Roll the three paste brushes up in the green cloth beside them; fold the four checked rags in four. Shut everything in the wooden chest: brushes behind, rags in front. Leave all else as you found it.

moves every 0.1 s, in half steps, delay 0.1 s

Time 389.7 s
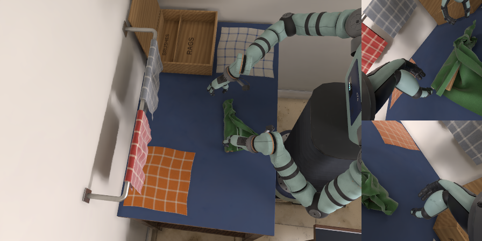C566 R511823421500600500401500487032t513517605i518562605m504562605e587787477 L524820358483598507593518468033t513483605i517438605m503438605e596812295

L497502478505530507500
L497500478505530509500
L497500478505530509500
L497502478505530509500
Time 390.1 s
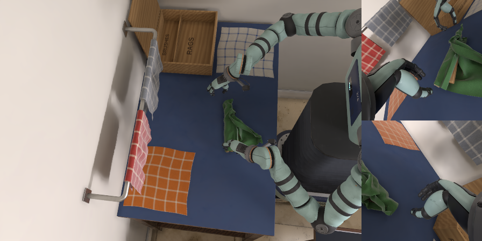C566 R511823421500600500401500487032t513517605i518562605m504562605e587787477 L523821354479597514582525448033t513483605i517438605m503438605e598806282

L497502478507530507500
L497502478507532507500
L495506478507532507500
L493508481507530505500
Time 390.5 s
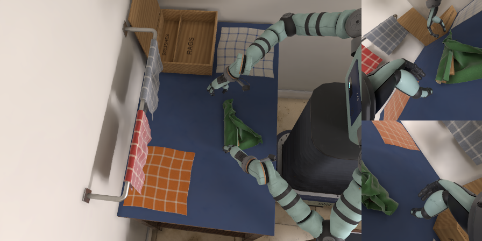C566 R511823421500600500401500487032t513517605i518562605m504562605e587787477 L522822349478595524565533432033t513483605i517438605m503438605e598798271

L493508481509530505500
L493508479509530505500
L493508479507530505500
L491508481507530505500
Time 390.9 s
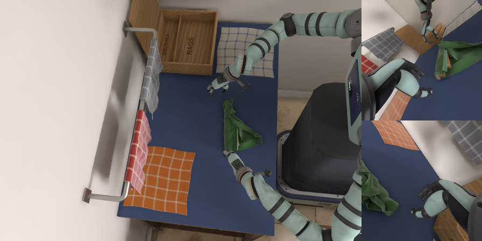C566 R511823420500600500401500487032t513517605i518562605m504562605e587787477 L520825345481592534547539421033t513483605i517438605m503438605e594789265

L494508483507526505500
L496504488506520503500
L499500494504514501500
hold
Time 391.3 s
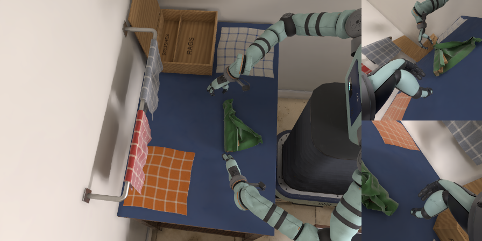C566 R511823420500600500401500487032t513517605i518562605m504562605e587787477 L519827342484590541533544416033t513483605i517438605m503438605e593791267

L502496502500502502500
hold
hold
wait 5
L504496503498496498500t500495500i500505500m500504501
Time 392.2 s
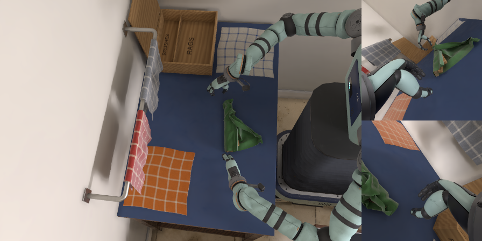C566 R511823420500600500401500487032t513517605i518562605m504562605e587787477 L519826342484590541532544416033t513483605i517438605m503438605e594791267

L507494507496490499500
L509490511496482497500t500496500m500504500
L512488515493474495500t500495499i500503499m500501499
L514486518493472495500t500499500i501500500m500501500
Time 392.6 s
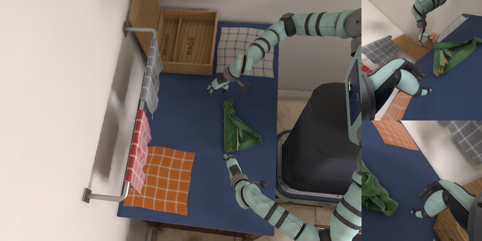C566 R511823420500600500401500487032t513517605i518562605m504562605e587787477 L520826343482591536542540419024t513479605i517443605m503442605e594788264

L515484520493470495500m500501500
L515484520491468495500t500502500i500499500
L515484520491468495500t500501500
L513486521493468495500
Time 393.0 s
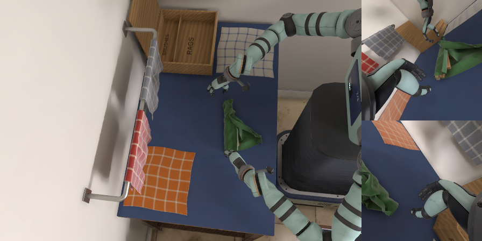C566 R511823420500600500401500487032t513517605i518562605m504562605e587787477 L523823347479594526561534428023t513478604i518443605m503443605e595791266

L511490521493468493500
L509494519493468493500
L509496519495468491500
L511498521495468489500
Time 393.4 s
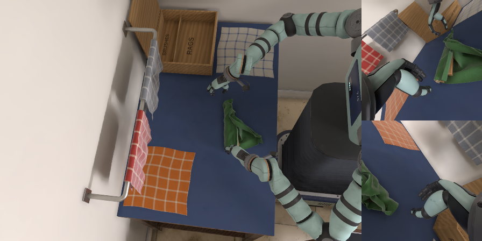C566 R511823421500600500401500487032t513517605i518562605m504562605e587787477 L524822351479596517579527444023t513478604i517443605m503443605e596801275

L511498523495468491500
L509498523495468491500
L509498521493468489500
L511500521493470489500
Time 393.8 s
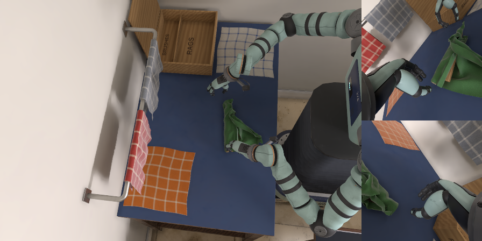C566 R511823421500600500401500487032t513517605i518562605m504562605e587787477 L526822356484598509592518465023t513478604i517443605m503443605e594808288

L511500521495470491500
L509504519495470491500
L508508515495474491500
L507514511497480492500
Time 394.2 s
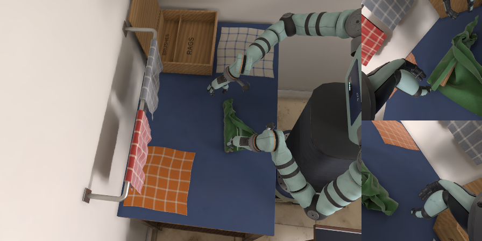C566 R511823421500600500401500487032t513517605i518562605m504562605e587787477 L528823360491600502599509487023t513478604i517443605m503443605e594814302

L505518507497484494500
L502518504499492496500
L502516500500496498500
L502512500
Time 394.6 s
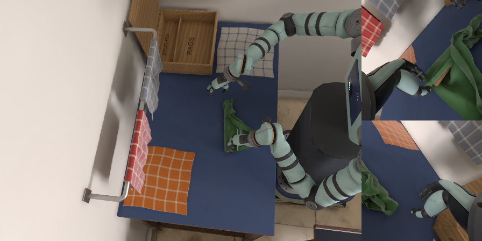C566 R511823421500600500401500487032t513517605i518562605m504562605e587787477 L529828361495600500600505496023t513478604i517443605m503443605e596815306

L502510500
L502508500
L502504500
L502500500
